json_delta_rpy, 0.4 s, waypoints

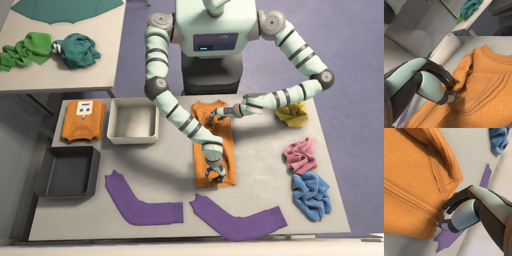R 669 -43 800, 30 -50 -81, 37 85 -39, 22, tips 13 22 104, 18 56 105, 3 57 105. L 390 0 809, 0 -34 -94, 4 94 -34, 22, tips 13 -22 104, 18 -57 105, 3 -57 105. Base. Camera 897 -98 1797, -42 -2 -91, 3 100 -3

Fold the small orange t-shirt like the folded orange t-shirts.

{"right": {"position": {"x": -14.7, "y": 10.1, "z": 40.7}, "rotation": {"roll": 2.7, "pitch": 2.2, "yaw": -4.6}, "grip": 0.34, "thumb": {"thumb_x": -0.1, "thumb_y": -3.9, "thumb_z": 0.0}, "index": {"index_x": 0.0, "index_y": 2.6, "index_z": 0.1}, "middle": {"middle_x": 0.0, "middle_y": 2.8, "middle_z": 0.0}}, "left": {"position": {"x": 3.5, "y": 28.4, "z": 33.7}, "rotation": {"roll": 3.9, "pitch": 1.8, "yaw": 6.9}, "grip": 0.34, "thumb": {"thumb_x": -0.1, "thumb_y": 3.6, "thumb_z": 0.0}, "index": {"index_x": 0.0, "index_y": -2.9, "index_z": 0.1}, "middle": {"middle_x": 0.0, "middle_y": -2.8, "middle_z": 0.0}}, "base": {"forward": 0.1, "left": 0.0, "turn_left": 0.0}}
